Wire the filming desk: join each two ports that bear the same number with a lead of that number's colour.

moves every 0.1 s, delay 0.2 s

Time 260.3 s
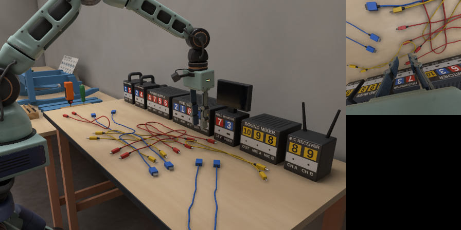C517 R522578479506600504442500582034e440471458

B502464485
B502464484
R500500500 B502465484
B502468486
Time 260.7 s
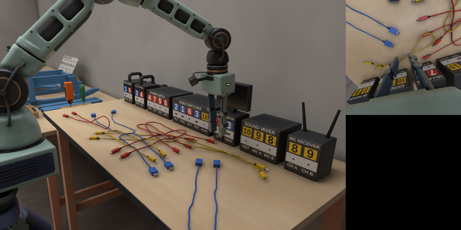C517 R534578464506600504446500584034e453471445

B502470487
B502473488
B502477490
B501483493
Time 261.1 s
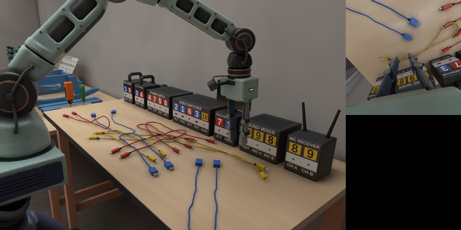C517 R548578444506600504450500587034e464471432

B501488495
B501493497
hold
hold
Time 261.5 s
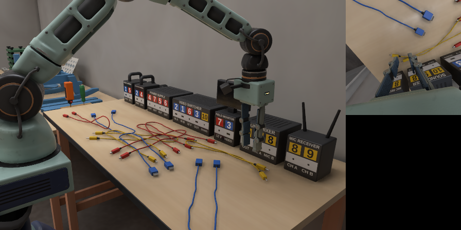C517 R554578435506600504452500588034e470471424

hold
hold
R501501500500507499500
R502501499501515498500
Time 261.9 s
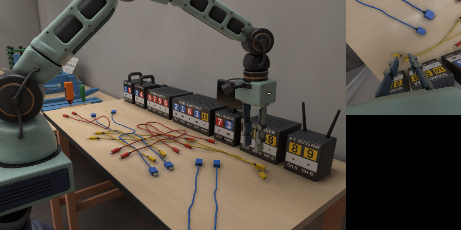C517 R555578434506600504452500588034e471471424

R504502498501527497500
R506503497501538496500
R507504498500544494500
R506504497499546494500
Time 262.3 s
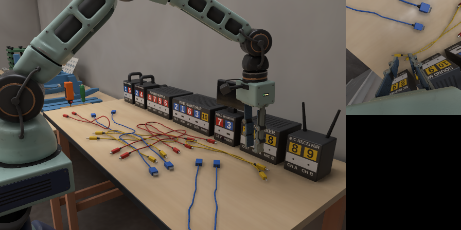C517 R556578433509600503474500596034e470471426

R506503497499547494500
R507504497498547494500
R507504497496547495500
R506504498495547496500
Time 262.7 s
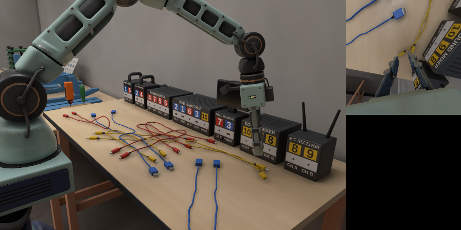C517 R558580432517598493541500591034e468473436

R505503498495545497500
R505504497495542498500
R504506498496532498500
R502508498498520499500
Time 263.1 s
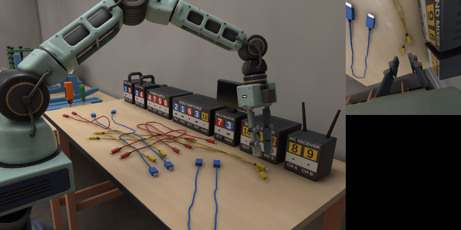C517 R561581431511596476590500543034e470485448

R500507499499510499500
R500507499
R500505501
R500503500
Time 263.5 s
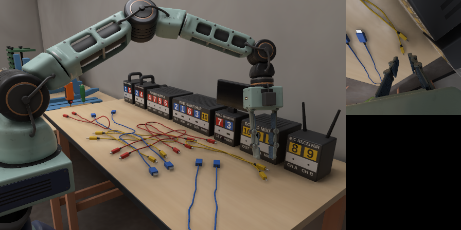C517 R562584430503595470599500510034e475494451

hold
hold
hold
hold
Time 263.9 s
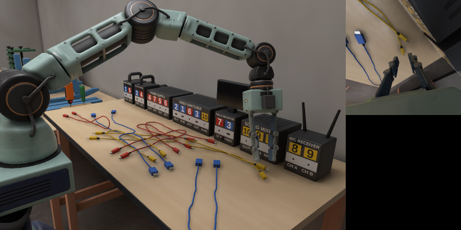C517 R562586430503595469600500510034e476495451

hold
R501509501500501500500
R501518501
R501523501e504513504
R500521500e504512504
R500516500e503508503
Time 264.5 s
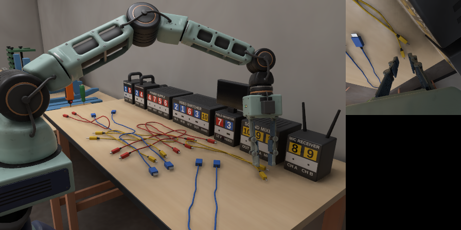C517 R563591430503595469600500509034e477497451

R500509500501500500466e502504501
hold
hold
hold
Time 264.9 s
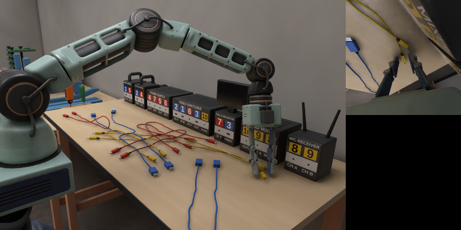C517 R563597430503595470600500509031e478501453

hold
hold
hold
hold
